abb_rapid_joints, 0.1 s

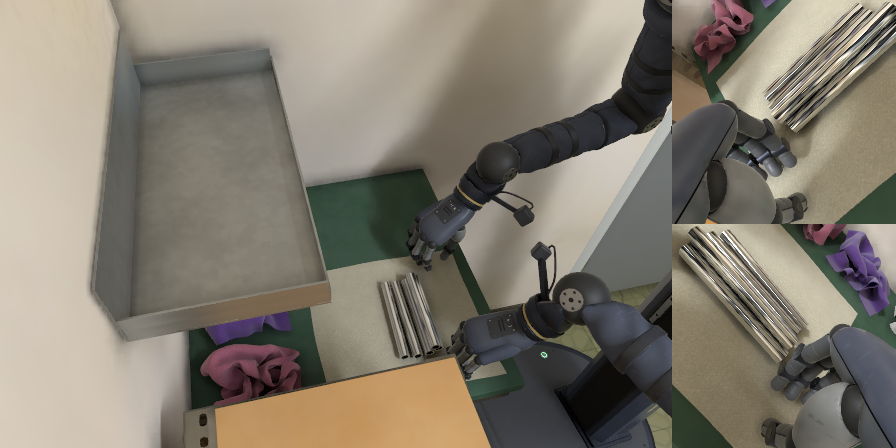R joints -23 12 -4 116 11 -54 -2, 367 -215 24, 0 0 -100, 98 19 0, 24, tips 14 27 124, 21 66 126, 4 66 126, -13 66 121, -27 68 109. L joints 23 21 -77 102 -6 -70 67, 384 -16 22, 0 0 -100, -97 26 0, 23, tips 15 -28 124, 21 -65 125, 4 -66 125, -12 -66 122, -28 -69 109. Torso joints 916. Camera 713 286 818, -18 -62 -76, -96 28 -1
T_ROB_R: MoveAbsJ [-23.4,12.5,-4.2,115.8,11.0,-54.2,-2.1], vmax, fine, tool0;
T_ROB_R: g_MoveTo 23.8;
T_ROB_R: Set_thumb [14.5,27.4,124.0];
T_ROB_R: Set_index [21.2,66.5,126.2];
T_ROB_R: Set_middle [4.0,65.8,125.5];
T_ROB_R: Set_ring [-12.9,66.3,121.2];
T_ROB_R: Set_little [-27.4,67.8,109.5];
T_ROB_L: MoveAbsJ [23.3,20.5,-77.1,102.0,-6.5,-70.4,66.8], vmax, fine, tool0;
T_ROB_L: g_MoveTo 22.6;
T_ROB_L: Set_thumb [15.2,-28.1,124.4];
T_ROB_L: Set_index [21.1,-65.4,125.2];
T_ROB_L: Set_middle [3.6,-65.9,125.1];
T_ROB_L: Set_ring [-12.3,-66.3,121.7];
T_ROB_L: Set_little [-27.9,-68.6,109.4];
Set_torso [916.2];

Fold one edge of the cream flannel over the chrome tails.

T_ROB_R: MoveAbsJ [-23.7,12.5,-4.2,116.0,10.9,-54.1,-2.0], vmax, fine, tool0;
T_ROB_R: g_MoveTo 32.6;
T_ROB_R: Set_thumb [14.9,22.3,124.0];
T_ROB_R: Set_index [21.2,71.5,125.2];
T_ROB_R: Set_middle [3.9,70.8,125.0];
T_ROB_R: Set_ring [-12.9,71.3,121.2];
T_ROB_R: Set_little [-27.5,73.8,109.5];
T_ROB_L: MoveAbsJ [23.1,20.7,-77.2,102.2,-6.7,-70.5,66.8], vmax, fine, tool0;
T_ROB_L: g_MoveTo 30.8;
T_ROB_L: Set_thumb [15.2,-23.2,124.4];
T_ROB_L: Set_index [21.1,-70.4,125.2];
T_ROB_L: Set_middle [3.6,-70.8,125.1];
T_ROB_L: Set_ring [-12.3,-71.2,121.7];
T_ROB_L: Set_little [-27.9,-73.4,109.4];
